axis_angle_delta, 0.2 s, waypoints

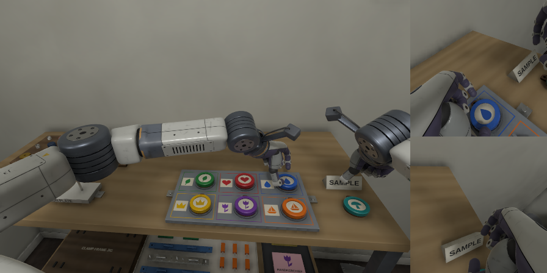R 565 -478 63, 19 19 -96, 72 -69 1, 25, tips 17 19 106, 17 75 108, 6 43 74, -10 40 66, -21 39 60. L 564 -322 41, -12 -36 -92, -94 33 0, 35, tips 16 -13 111, 16 -82 113, 6 -45 66, -10 -41 59, -21 -41 53. Base. Camera 66 -230 458, 84 21 -51, 20 -98 -7

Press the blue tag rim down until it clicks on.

right position: 0.0 2.2 -0.3; rotation: 0.10 0.01 0.99 0.6; thumb: 0.0 -0.1 0.0; index: 0.0 -0.1 0.0; middle: 0.0 0.0 -0.1; ring: 0.0 0.0 0.0; little: -0.1 0.0 -0.1
left position: 1.3 3.7 0.7; rotation: -0.67 0.14 -0.73 0.8; gripper: 3.5; thumb: -0.1 0.1 0.1; index: 0.0 0.0 0.0; middle: 0.0 0.1 0.5; ring: 0.0 0.1 0.5; little: 0.0 0.1 0.1
base: 0.0 0.0 0.1
